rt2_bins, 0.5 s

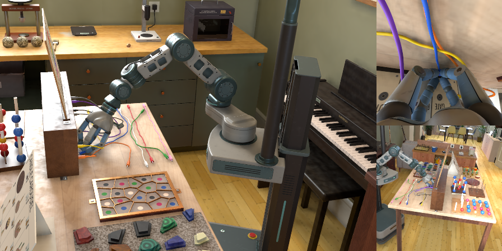R 639 228 27, 40 45 -80, -14 89 43, 9, tips 0 -13 158, 15 0 158, 0 15 157, -14 0 158. Base. Camera 37 1670 925, 12 -88 -45, -98 -17 7

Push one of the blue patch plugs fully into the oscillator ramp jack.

0 128 128 128 128 128 128 255 128 130 128 128 128 128 128 123 128 134 128 128 128 128 128
